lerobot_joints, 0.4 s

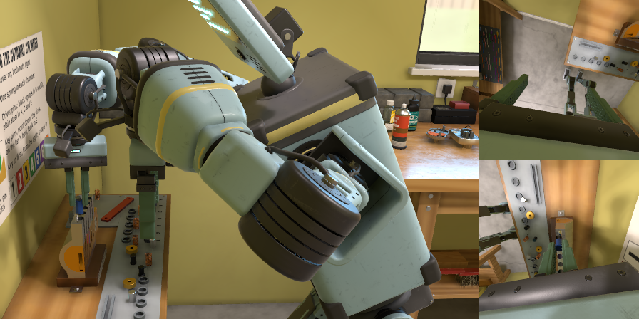R joints 139 -2 -102 72 -65 86 -30, 502 66 180, 0 0 -100, 98 17 0, 12. L joints 155 67 -94 124 120 -107 61, 352 306 267, 1 0 -100, 0 -100 0, 110. Torso joints 410. Base. Camera 310 1020 608, -12 -93 -34, -99 11 4
{"right_j1.pos": 139.1, "right_j2.pos": -1.6, "right_j3.pos": -102.1, "right_j4.pos": 71.8, "right_j5.pos": -64.6, "right_j6.pos": 85.8, "right_j7.pos": -29.9, "right_grip.pos": 11, "left_j1.pos": 154.7, "left_j2.pos": 67.1, "left_j3.pos": -94.3, "left_j4.pos": 124.0, "left_j5.pos": 120.1, "left_j6.pos": -106.7, "left_j7.pos": 60.9, "left_grip.pos": 100, "t1.pos": 409.6, "forward.pos": 0.0, "left.pos": 0.0, "turn_left.pos": 0.0}

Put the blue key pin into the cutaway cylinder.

{"right_j1.pos": 137.8, "right_j2.pos": -1.6, "right_j3.pos": -102.9, "right_j4.pos": 72.6, "right_j5.pos": -65.3, "right_j6.pos": 84.8, "right_j7.pos": -29.0, "right_grip.pos": 0, "left_j1.pos": 154.7, "left_j2.pos": 67.1, "left_j3.pos": -94.3, "left_j4.pos": 124.0, "left_j5.pos": 120.1, "left_j6.pos": -106.7, "left_j7.pos": 60.9, "left_grip.pos": 100, "t1.pos": 409.6, "forward.pos": 0.0, "left.pos": -0.1, "turn_left.pos": 0.0}
